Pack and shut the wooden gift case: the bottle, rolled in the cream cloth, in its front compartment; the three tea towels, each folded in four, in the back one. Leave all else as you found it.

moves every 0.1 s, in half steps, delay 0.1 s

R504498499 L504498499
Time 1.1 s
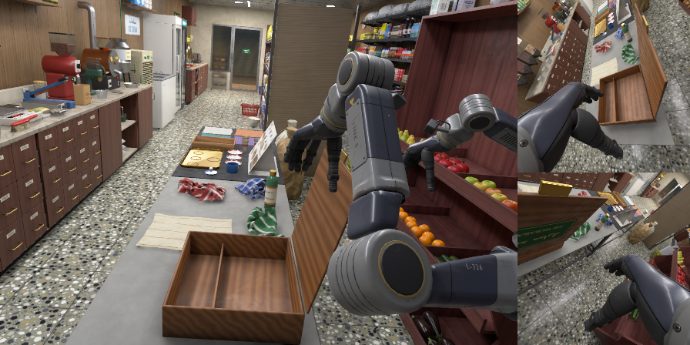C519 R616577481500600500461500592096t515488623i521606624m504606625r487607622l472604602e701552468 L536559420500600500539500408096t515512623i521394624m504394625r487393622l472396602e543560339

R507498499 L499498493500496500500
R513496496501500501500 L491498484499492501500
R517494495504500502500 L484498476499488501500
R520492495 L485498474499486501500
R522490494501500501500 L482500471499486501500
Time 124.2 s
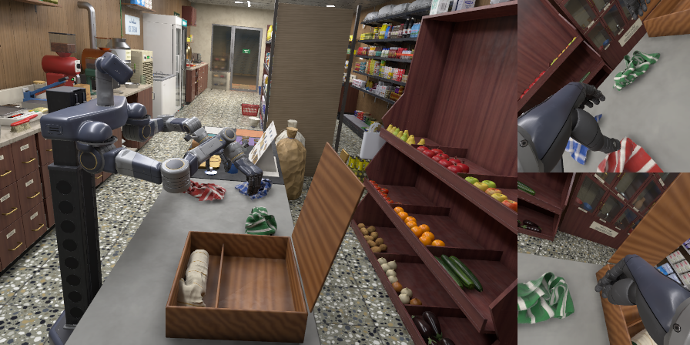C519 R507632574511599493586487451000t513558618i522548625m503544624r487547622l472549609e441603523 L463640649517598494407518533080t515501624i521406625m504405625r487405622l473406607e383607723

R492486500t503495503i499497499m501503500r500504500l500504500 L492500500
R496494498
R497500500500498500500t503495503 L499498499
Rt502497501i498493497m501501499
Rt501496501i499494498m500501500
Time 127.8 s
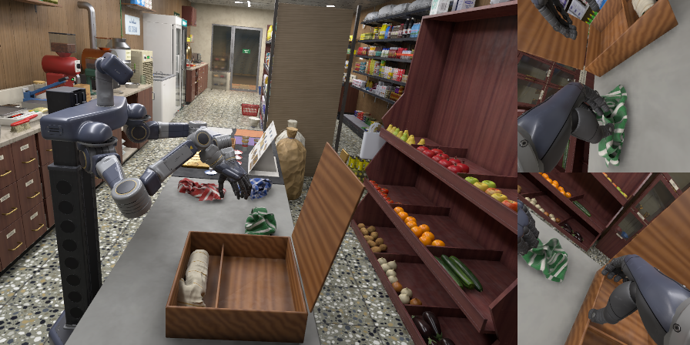C519 R488628548509600501599491510070t515504624i521589625m504590625r487590621l472591608e414612486 L493651598528596505463505593022t515472625i521435625m504435625r487434622l473432610e434606687

R480506475500482500500 L527520458505524490500
R480506475500482500500 L525518459505522490500
R483504478500484500500 L525516462505520490500
R481506479500484500500 L523518463505520490500
R483506481500484500500 L520518466503520492500
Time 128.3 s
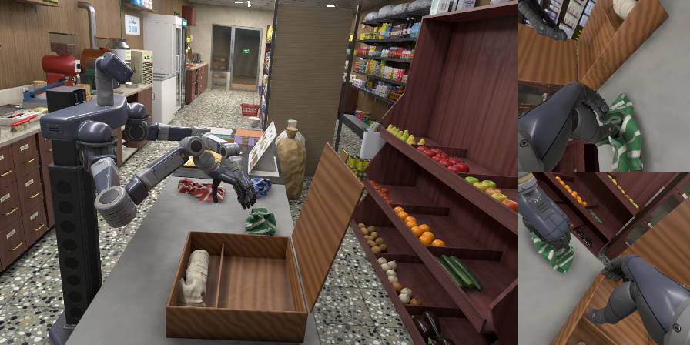C519 R484630541508600502596491526070t515504624i521589625m504590625r487590621l472591608e405617481 L501657586536593503483503599022t515472625i521435625m504435625r487434622l473432610e439610674

R484504482500486500500 L519518470505516493500
R485502484500488500500 L517520477503514495500
R485502484500488500500 L514526482502510496500
R487504485500488500500 L509528489502506496500e503512479
R489502488500490500500 L506526492500504497500e502510482
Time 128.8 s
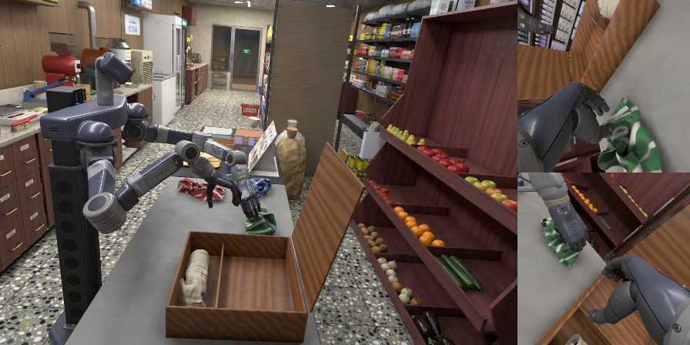C519 R480632536508600504592491538070t515504624i521589625m504590625r487590621l472591608e399621479 L506663579541591501497500600022t515472625i521435625m504435625r487434622l473432610e441614666

R491502490500492500500 L504526496
R492502494500494500500 L500520497500502500500
L500508500
hold
hold
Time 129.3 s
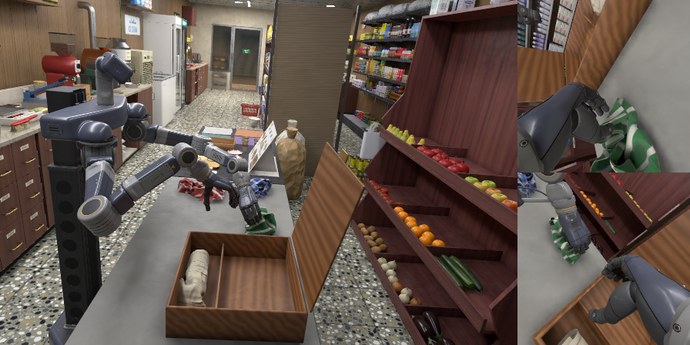C519 R478633534508600504590491543070t515504624i521589625m504590625r487590621l472591608e397623479 L508668577542591501499500600022t515472625i521435625m504435625r487434622l473432610e440617664

L497498503
hold
R498498504 L498498504
hold
L498498504
hold
L497498503
hold
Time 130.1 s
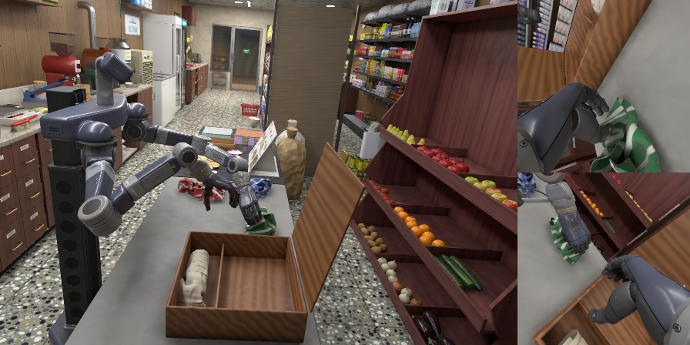C519 R478632534508600504590491543070t515504624i521589625m504590625r487590621l472591608e398622479 L508668578542591501499500600022t515472625i521435625m504435625r487434622l473432610e440617664

L497500503
L499506501
L497514500
L497518500
L497520500
L497522500
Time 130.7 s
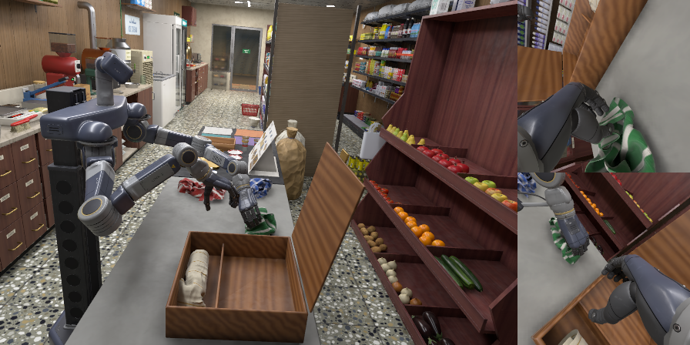C519 R478632534508600504590491543070t515504624i521589625m504590625r487590621l472591608e398622479 L508672578542591501499500600022t515472625i521435625m504435625r487434622l473432610e440619663

L497522500
L497522500
L499518501
L499514501
L499510501
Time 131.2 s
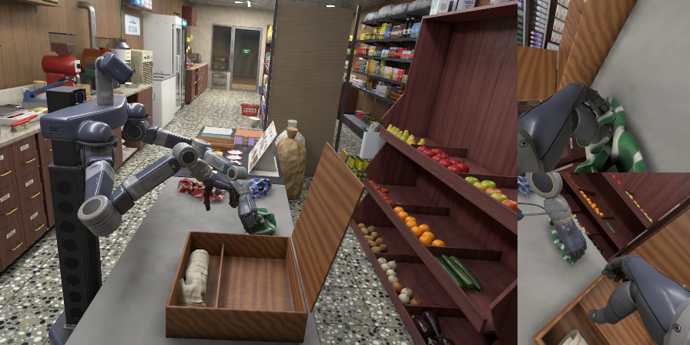C519 R478632534508600504590491543070t515504624i521589625m504590625r487590621l472591608e398622479 L508678577542591501499500600022t515472625i521435625m504435625r487434622l473432610e439622662

hold
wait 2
Lt500495500i500503500m500504500r500505500l500505500
Lt500494500i500504500
Lt500494500m500505500r500506500l500506500
Lt500495500i500504500m500505500r500506500l500506500
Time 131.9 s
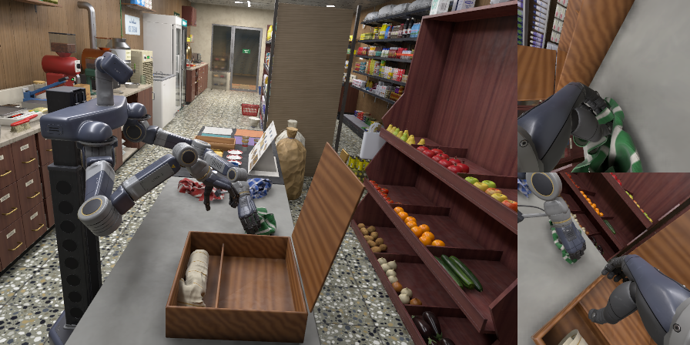C519 R478632534508600504590491543070t515504624i521589625m504590625r487590621l472591608e398622479 L508679577542591501499500600014t515467625i521438625m504438625r487439622l472437610e439623662

L496498501t500495500i500504500m500505500r500506500l500506500
Lt500495500i500504500m500505500r500506500l500506500
Lt500495500i500504500m500505500r500506500l500506500
Lt500494500i500504500m500505500r500506500l500506500
Lt500494500i500505500m500505500r500506500l500506499
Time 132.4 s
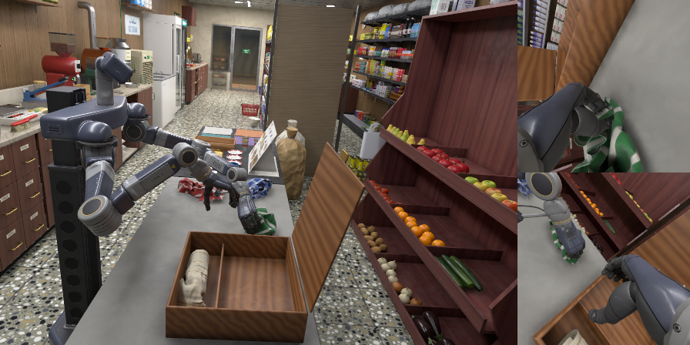C519 R478632534508600504590491543070t515504624i521589625m504590625r487590621l472591608e398622479 L507679577542591501499500600002t515461625i521443625m504445625r487447622l472445610e439623662

Lt500494499i500505500m500505500
Lt500493498i500507499m500506499
Lt500496499i500508499
hold
Lt500487496i499507497m500504498
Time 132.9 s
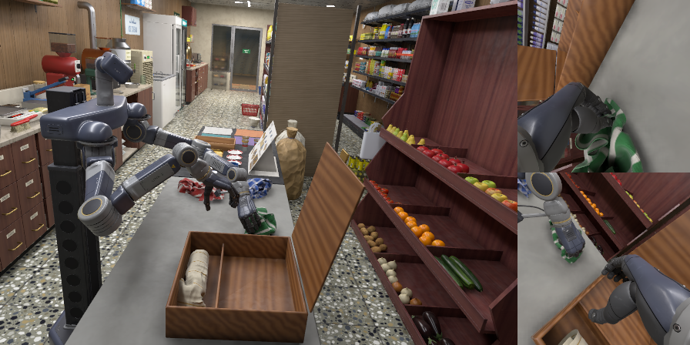C519 R478632534508600504590491543070t515504624i521589625m504590625r487590621l472591608e398622479 L507679577542591501499500600000t515461626i521446627m504450626r487453622l472451609e439623662

Lt502478493i499509496m500506497
Lt503472489i499512495m500507496
hold
Lt504473490m501508497
Lm502508496
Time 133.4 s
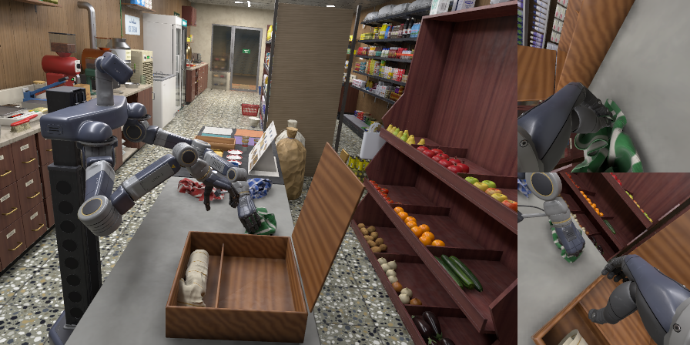C519 R478632534508600504590491543070t515504624i521589625m504590625r487590621l472591608e398622479 L507679577542591501499500600000t513460626i523452625m503451626r487453622l472451609e439623662

hold
Lt504473490i497510496
hold
L497492503
L497484503t504473490i498512495
R497498503 L498474504e504482504
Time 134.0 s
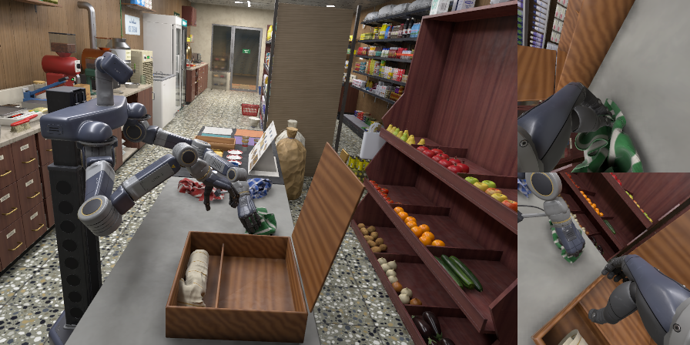C519 R478633534508600504590491543070t515504624i521589625m504590625r487590621l472591608e398622479 L507678577542591501499500600000t513459626i521450626m504450627r487453622l472451609e439622662

L497468505
L496464504
L494460503
L494458508
L492456512497498500500
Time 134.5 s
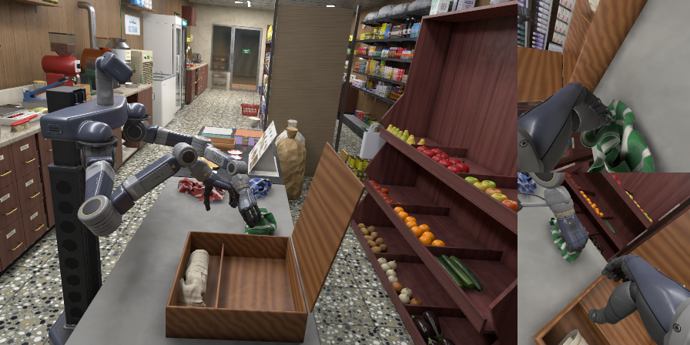C519 R478632534508600504590491543070t515504624i521589625m504590625r487590621l472591608e398622479 L507669578542591501499500600000t513458626i521449626m504449627r487453622l472451609e440617665

L489454515496498501500
L486454518496498501500e497476527
L483454520494498503500
L483452523493498504500
L483452523493498504500
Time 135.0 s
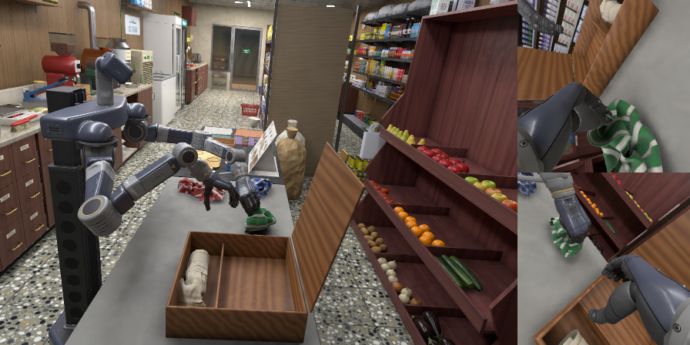C519 R478632534508600504590491543070t515504624i521589625m504590625r487590621l472591608e398622479 L504657582540591498497504600000t513458626i521449626m504449627r487453622l472451609e439612673

L483452523494496503500
L482454522494496503500
L482454524493498504500
L483456523491498502500e490484528
L485458522494496503500e490482525
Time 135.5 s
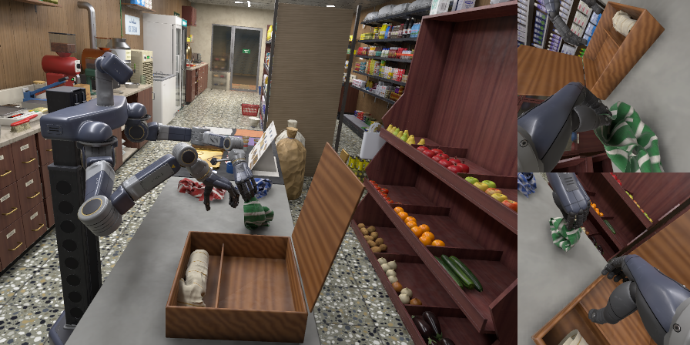C519 R478632534508600504590491543070t515504624i521589625m504590625r487590621l472591608e398622479 L500644588538592493494511599000t513458626i521449626m504449627r487453622l472451609e436608681

L485460519494496503500e490488522
Re501492499 L486462518494498503500
L486464518494498503500
L488468516
L489474515497498503500
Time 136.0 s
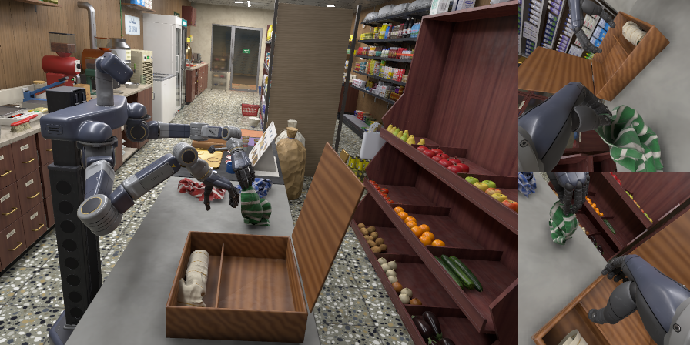C519 R478632534508600504590491543070t515504624i521589625m504590625r487590621l472591608e397621478 L497635592536592489491515598000t513458626i521449626m504449627r487453622l472451609e434605686

L491476511
L493484507497500500500
L496494504
hold
hold
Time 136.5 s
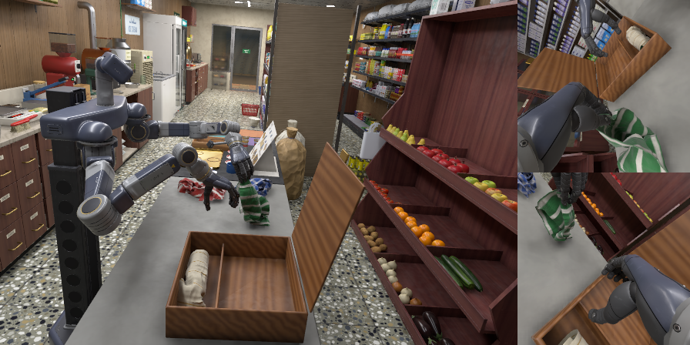C519 R478632534508600504590491543070t515504624i521589625m504590625r487590621l472591608e397622478 L495630594536592487490517598000t513458626i521449626m504449627r487453622l472451609e433604688

hold
hold
hold
hold
hold
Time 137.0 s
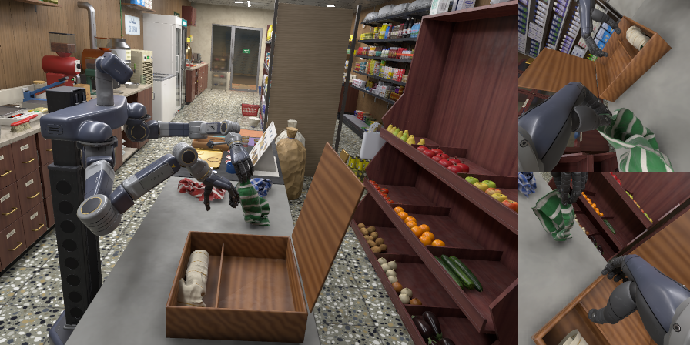C519 R478632534508600504590491543070t515504624i521589625m504590625r487590621l472591608e397622478 L495630594536593487490517598000t513458626i521449626m504449627r487453622l472451609e433604688

hold
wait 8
L497496500
R499488501e504488502 L497488500e501488499
R499472501e504472502 L499474501e501474499
R497458503e504460502 L497458503e501462499
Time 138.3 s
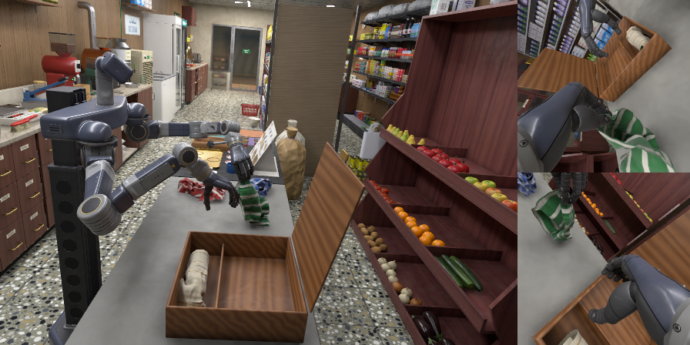C519 R479631534508600504590491543070t515504624i521589625m504590625r487590621l472591608e398619478 L495628594536593487490517598000t513458626i521449626m504449627r487453622l472451609e433601688

R496448501e506454500 L497448503e502456496
R496452501e506456500 L497452503e502460496
R499462501e504464502 L497462500e502466496
R499464501e504464502 L497464500e502466496
R499464501e504466502 L499466501e501468499
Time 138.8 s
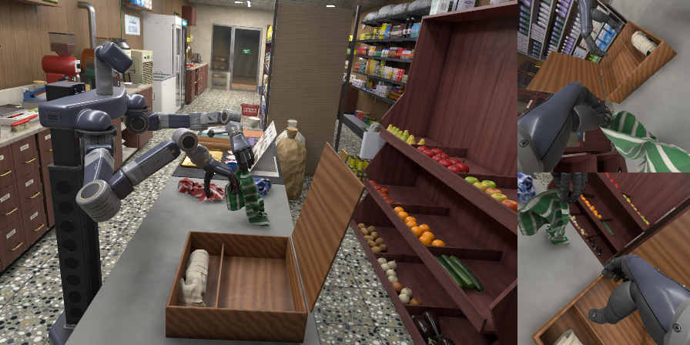C519 R478619534508600504590491543070t515504624i521589625m504590625r487590621l472591608e398608478 L495617594536593487490517598000t513458626i521449626m504449627r487453622l472451609e433590688

R497466500e501468501 L499466501e501470499
R497464503e503464503 L499464501e501466499
R497460503e501460501 L496460501e501462499
R499458501e503458500 L497458503e501460499
R497464500e501464501 L497464503e501466499
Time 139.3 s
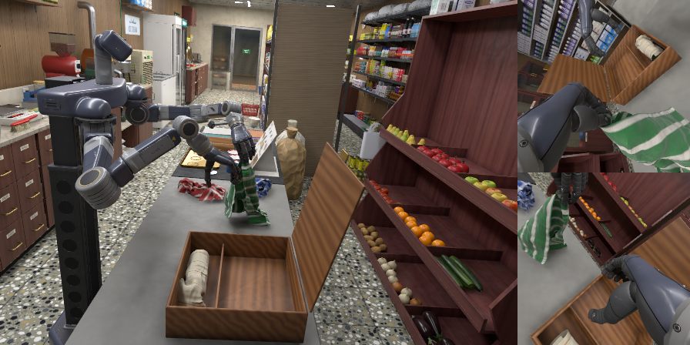C519 R478609534508600504590491543070t515504624i521589625m504590625r487590621l472591608e398597478 L495607594536593487490517598000t513458626i521449626m504449627r487453622l472451609e433580688

R497478500e500474503 L499478501e501472499
hold
hold
hold
hold
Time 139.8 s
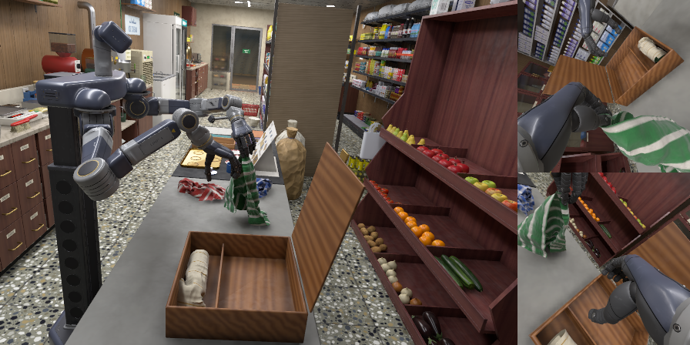C519 R478605534508600504590491543070t515504624i521589625m504590625r487590621l472591608e397594478 L495603594536593487490517598000t513458626i521449626m504449627r487453622l472451609e433577688

R497496503
L496496501
hold
hold
R497500503501502501500 L497494505499498501500
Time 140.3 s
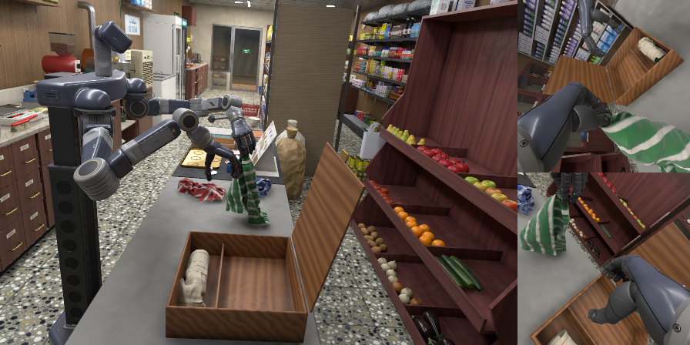C519 R478605534508600504590491543070t515504624i521589625m504590625r487590621l472591608e397594478 L495603594536593487490517598000t513458626i521449626m504449627r487453622l472451609e433576688

R493502504505504503500 L495488510496496504500
R491504505508504503500 L492484512495494507500
R490504506510504502500 L489484512495494507500
R490504506510504502500 L489482512493494507500
R490504506511506503500 L491480514493492507500
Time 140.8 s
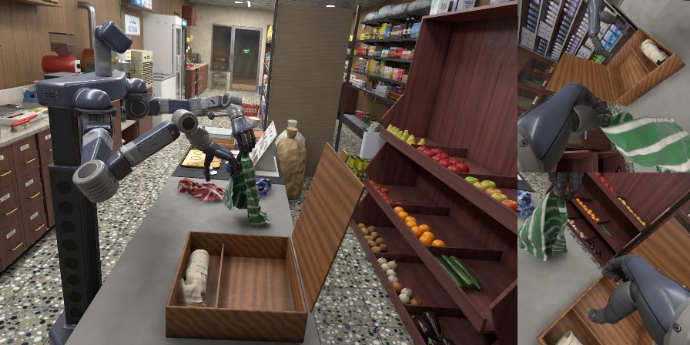C519 R477606535506599510591490540070t515504624i521589625m504590625r487590621l472591608e396597478 L494600596532594485485520597000t513458626i521449626m504449627r487453622l472451609e431576691

R488506508513506502500 L492480518494492508500
R487506506514506504500 L492478518492492509500
R487506506514508504500 L489476518491492511500
R488506508514508504500 L488474519491490511500
R487508509515508505500 L488474519491490511500
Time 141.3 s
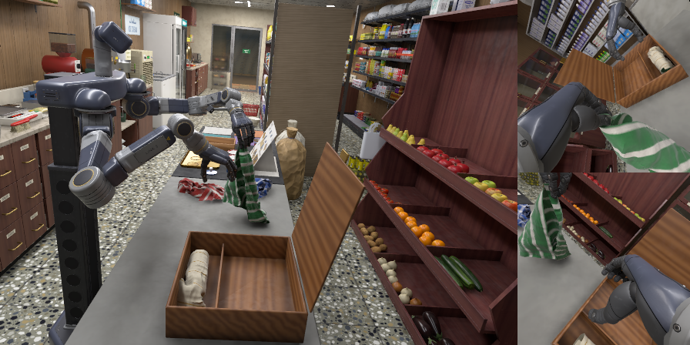C519 R474608537504597522594489532070t515504624i521589625m504590625r487590621l472591608e392603479 L491594601525595480476526594000t513458626i521449626m504449627r487453622l472451609e429575694

R485508508517508504500 L489474521491490511500
R484510509517508504500 L487474522491490511500e486488518
R484510509518508505500 L487472522489490512500e486486518
R484510509518508505500 L487470522489488512500e489492515
R484510509518508505500 L486470523491488514500
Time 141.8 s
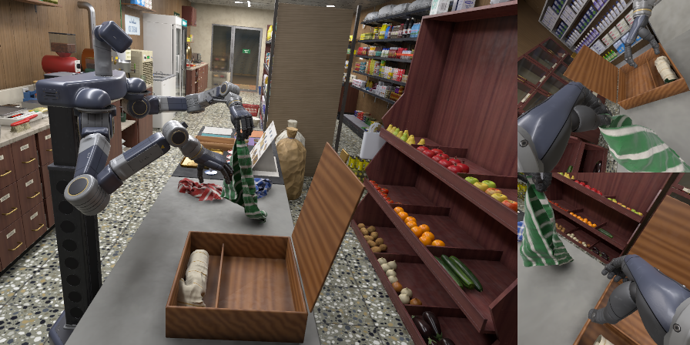C519 R471611540502593536596488524070t515504624i521589625m504590625r487590621l472591608e388609481 L489588605518595474465530589000t513458626i521449626m504449627r487453622l472451609e426573698

R484510509518508505500 L486470523491488514500
R484512509518510505500 L487470525489488512500
R484512509518510505500 L486470523488488513500
R484512509520510504500e474528515 L486470523488488513500
R484512509520510504500 L486468523488488513500
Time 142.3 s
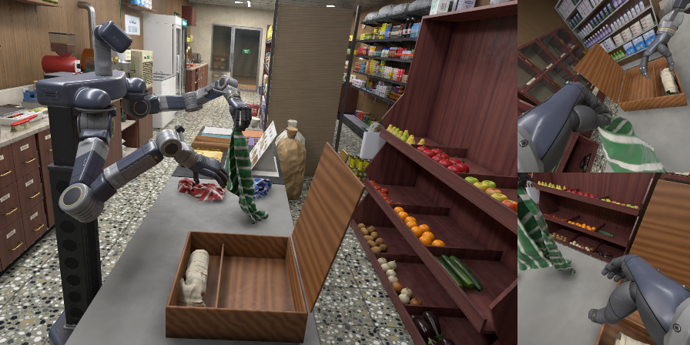C519 R467614543502585553599490513070t515504624i521589625m504590625r487590621l472591608e380619486 L485579612508594466449534579000t513458626i521449626m504449627r487453622l472451609e421572703

R487514509520510504500 L486468523489488512500
R488516508520510501500 L487470522489488512500
R488516508521510500500 L489470521487486512500e485492513
R488516508520510501500 L491470516487486512500e481490514
R488516508520510501500e472538538 L491470514487488509500e484492512
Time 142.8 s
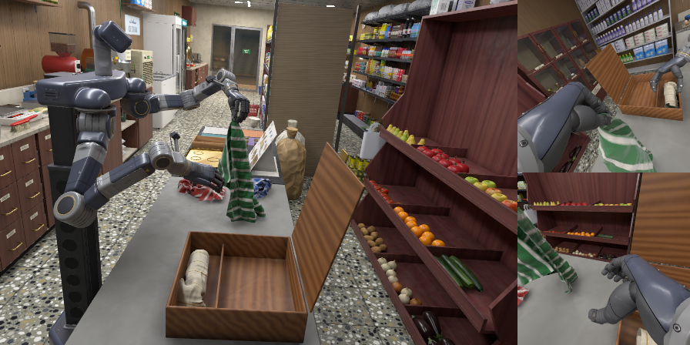C519 R464618545506574567600490502070t515504624i521589625m504590625r487590621l472591608e373627493 L482572617502590457438535570000t513457626i521449626m504449627r487453622l472451609e417571707

R488516508520510501500e469534546 L491472511487488509500
R490514506518512500500e467530553 L491470511485486508500
R488516508518512500500 L491474511487486509500
R490514509518510500500 L491472511488486508500
R491514508518508500500e484536573 L492474509487488506500
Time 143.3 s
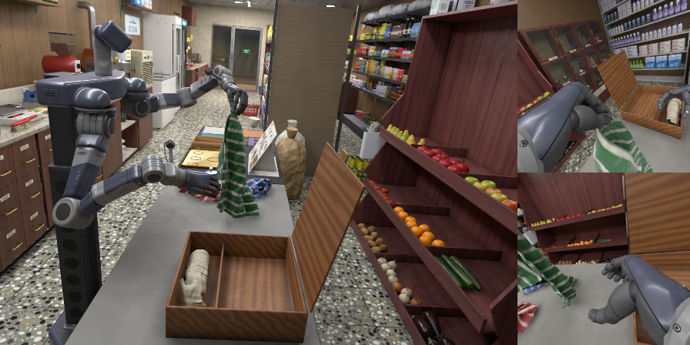C519 R462622548514559580599492489070t515504624i521589625m504590625r487590621l472591608e363639510 L480563620501584445425537555000t513457626i521449626m504449627r487453622l472451609e412568711

R490516506517510501500e493538592 L492474509487488506500
R490514506516510499500e500536602 L492476509488488508500
R490514506516508499500e508528608 L492476509488488508500
R491514505516508499500e515518610 L493476507488488508500
R491514505514508501500e519508609 L493478507490490506500
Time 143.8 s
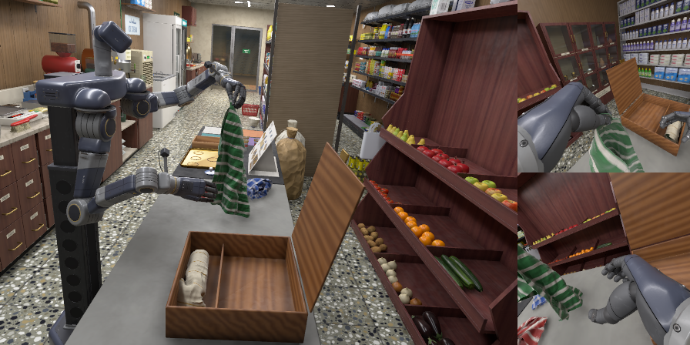C519 R460625550521545587598494479070t515504624i521589625m504590625r487590621l472591608e364648539 L479556622502577436417537542000t513457625i521449626m504449627r487453622l472451609e408567714

R491512505514508501500e521500599 L493478507488490505500
R491510508514506501500e523494589 L493480507488490505500
R491510505511506501500e520490573 L493482507491492505500
R491510505511506501500e512488559 L493482504493492504500
R493508504511506501500e505490544 L494482503493492504500
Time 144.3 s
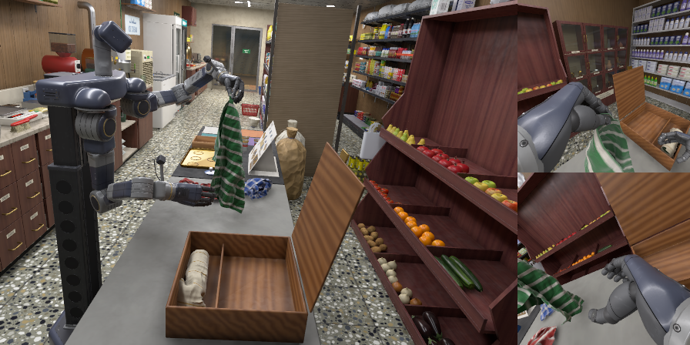C519 R459628552527535590596497472070t515504624i521589625m504590625r487590621l472591608e369647560 L478551624504571429412536531000t513457625i521449626m504449627r487453622l472451609e405566715

R493508504510506499500e501490534 L494484503494492505500
R494508503508504500500e497492527 L494486503494494505500
R494506503506504500500e498494518 L496490501494496503500
R496504501503502500500 L496494498
L496496498500498500500
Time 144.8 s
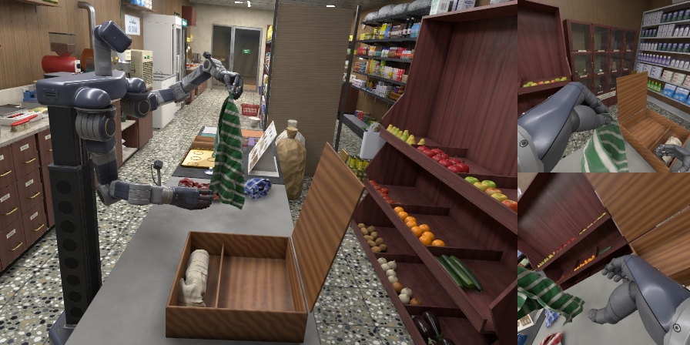C519 R458630554532527591594500467070t515504624i521589625m504590625r487590621l472591608e369644570 L477548625506566425409534523000t513457625i521449626m504449627r487453622l472451609e402564716

hold
hold
hold
hold
R499498496 L497500497
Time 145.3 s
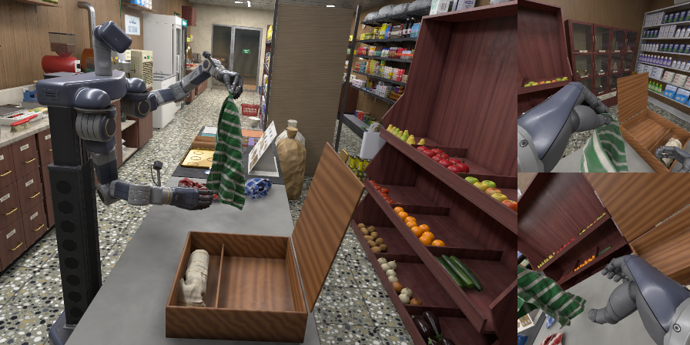C519 R458630554532527591594500467070t515504624i521589625m504590625r487590621l472591608e369644570 L477547625506566426409534523000t513457625i521449626m504449627r487453622l472451609e402563716

R497498494 L496500496
hold
R497500497 L497498497
hold
hold
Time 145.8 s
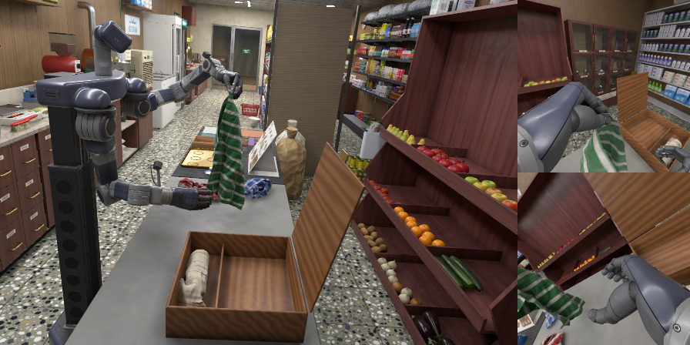C519 R458630553532527591594500467070t515504624i521589625m504590625r487590621l472591608e369644570 L477548624506566426409534523000t513457625i521449626m504449627r487453622l472451609e402563716

hold
hold
hold
hold
Le520528493
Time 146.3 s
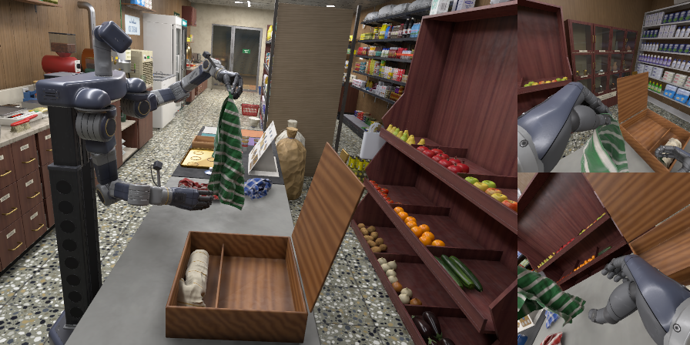C519 R458630553532527591594500467070t515504624i521589625m504590625r487590621l472591608e369644570 L477547625506566426409534523000t513457625i521449626m504449627r487453622l472451609e402563716

Le539554484
Re500496500 Le547564477
Le545560473
R501500501501500499500e499496501 L497496497e540548473
R505502509504500499500e496496504 L496486498e525518480
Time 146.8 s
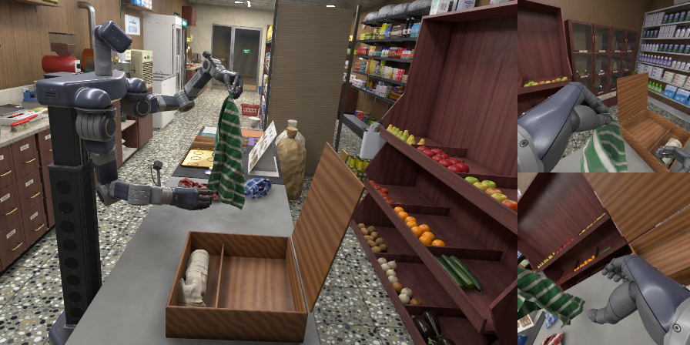C519 R458630553532527591594500467070t515504624i521589625m504590625r487590621l472591608e369645569 L477547625506566426409534523000t513457625i521448626m504449627r487453622l472451609e411576712

R510504518504500499500e490494506 L496474498
R515508526506500497500e484500501 L496468498
R519508531507500496500e482500498 L497460497
R522510534509500498500e482500498 L497456497
R526510536509500498500 L497454497
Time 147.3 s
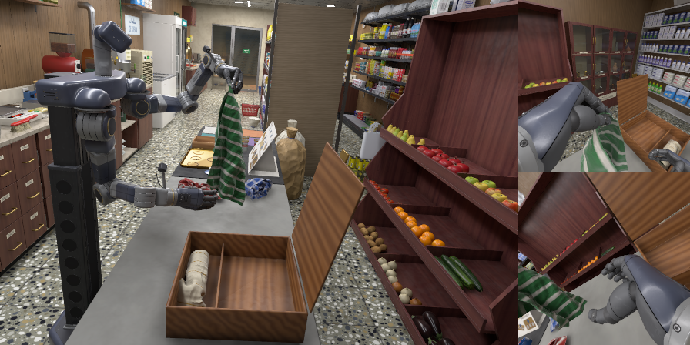C519 R463632560532521592595500467070t515504624i521589625m504590625r487590621l472591608e365644570 L477540625506566426409534523000t513457625i521448626m504449627r487453622l472451609e415572709

R528510537510500496500 L497452497e518474484
R525510537510502496500 L496452498
R523510535509502498500 L499458499
R519508531507500496500 L497462500
R516506524506500497500 L496466498
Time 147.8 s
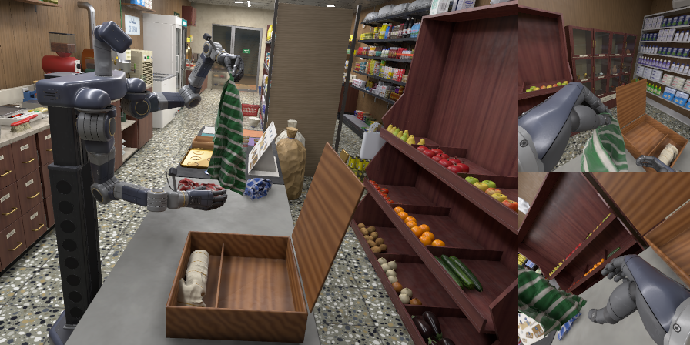C519 R470634570532512594594500467070t515504624i521589625m504590625r487590621l472591608e364643571 L477528625506567426409534523000t513457625i521448626m504449627r487453622l472451609e418564705

R512504516504500499500 L496474496
R505502509
L497496497
hold
hold
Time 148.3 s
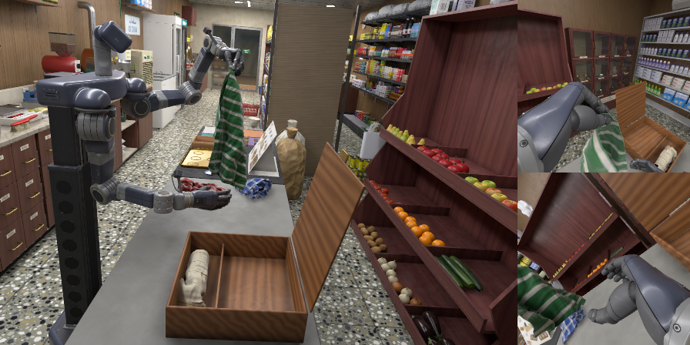C519 R473635573532509594595500467070t515504624i521589625m504590625r487590621l472591608e364644571 L477524624506567426409534523000t513457625i521448626m504449627r487453622l472451609e419562704

hold
hold
hold
hold
hold
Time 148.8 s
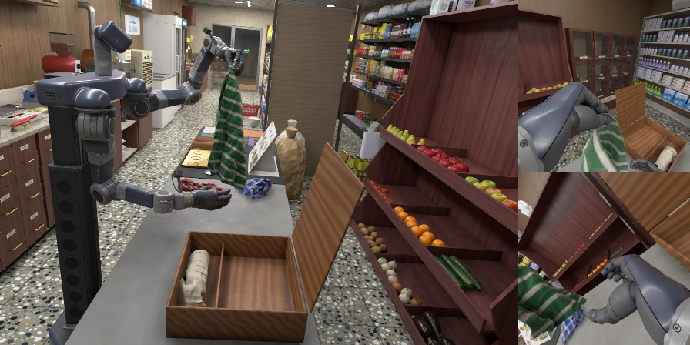C519 R473635573532509594595500467070t515504624i521589625m504590625r487590621l472591608e364643571 L477524624506567426409534523000t513457625i521448626m504449627r487453622l472451609e419562704

hold
hold
R488494505500502500500
R478488514500504500500
R469482525501504499500
R463478530501504499500e477464561
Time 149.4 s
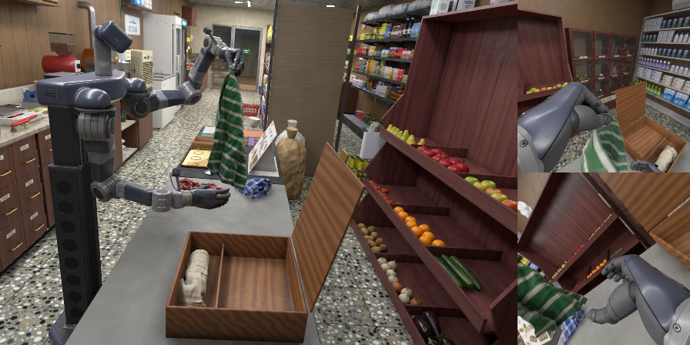C519 R471634575534509594594500466070t515504624i521589625m504590625r487590621l472591608e363642576 L477524624506567426409534523000t513457625i521448626m504449627r487453622l472451609e419562704

R458476534500504500500
R458476534500506500500
R460478533500506500500
R463480530500504500500
R467482524500502500500e476452543
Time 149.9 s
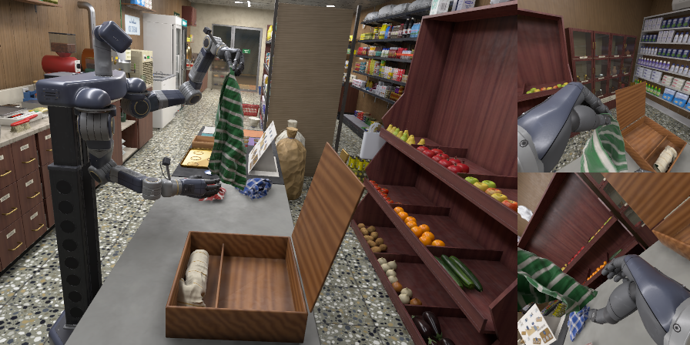C519 R460628585539509591592500460070t515504624i521589625m504590625r487590621l472591608e351627593 L477524625506566426409534523000t513457625i521448626m504449627r487453622l472451609e419562704

R473486518500502500500e493450546
R485492510e500470530
hold
hold
R499498496
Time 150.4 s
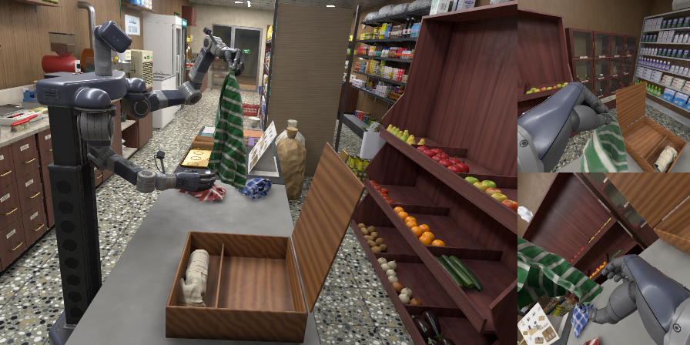C519 R456625589541509591591500459070t515504624i521589625m504590625r487590621l472591608e350620600 L477524625506566426409534523000t513457625i521448626m504449627r487453622l472451609e419562704

hold
L496498498
hold
hold
hold
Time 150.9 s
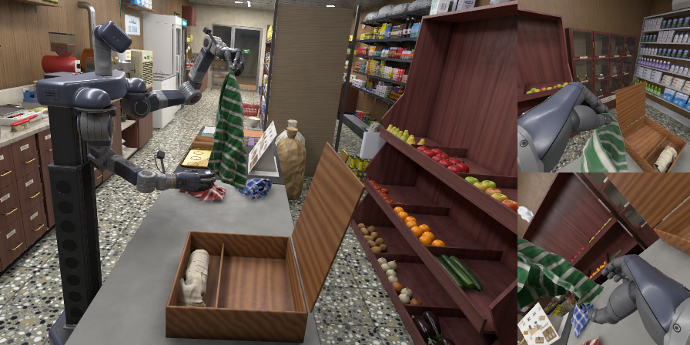C519 R456625589540509591591500459070t515504624i521589625m504590625r487590621l472591608e350621600 L477524625506566426409534523000t513457625i521448626m504449627r487453622l472451609e419562704

hold
R498494504
R502486511
R502480517
R505478520
R506480524
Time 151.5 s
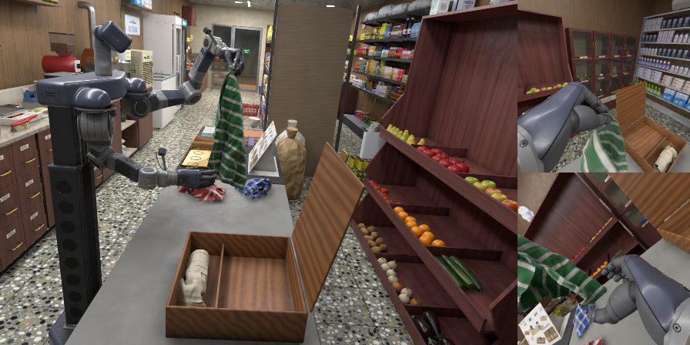C519 R456622592540509591591500459070t515504624i521589625m504590625r487590621l472591608e349619600 L477524625506566426409534523000t513457625i521448626m504449627r487453622l472451609e419562704

R508484527
R510492532e499480514
R511498533
R512498532
R510500529e493500498
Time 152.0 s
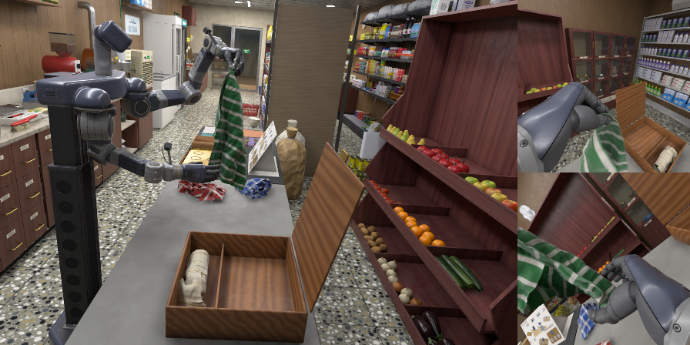C519 R460620601540509591591500459070t515504624i521589625m504590625r487590621l472591608e348615604 L477524625506566426409534523000t513457625i521448626m504449627r487453622l472451609e419562704

R507498523e493504495
R505498517
R502498509
hold
hold
